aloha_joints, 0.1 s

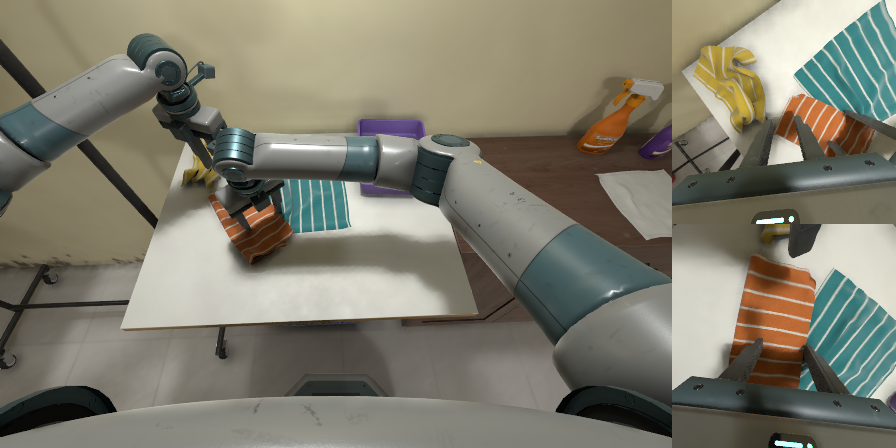R joints 68 -4 -87 88 56 -90 51, 548 183 849, 21 7 -97, 63 -77 8, 77. L joints 68 45 -66 98 73 -95 28, 647 292 926, 9 -3 -100, -34 -94 0, 40. Torso joints 733. Base. Head 0 56. Camera 127 3 1445, 56 0 -83, 0 -100 0
[1.188, 0.794, -1.159, 1.706, 1.273, -1.651, 0.481, 0.31, 1.194, -0.077, -1.516, 1.537, 0.972, -1.569, 0.895, 0.60, 0.733, 0.000, 0.000, 0.000, 0.000, 0.977]

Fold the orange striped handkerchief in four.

[1.188, 0.793, -1.158, 1.705, 1.273, -1.651, 0.481, 0.31, 1.199, -0.081, -1.516, 1.535, 0.976, -1.578, 0.895, 0.60, 0.732, 0.000, 0.000, 0.000, 0.003, 0.975]
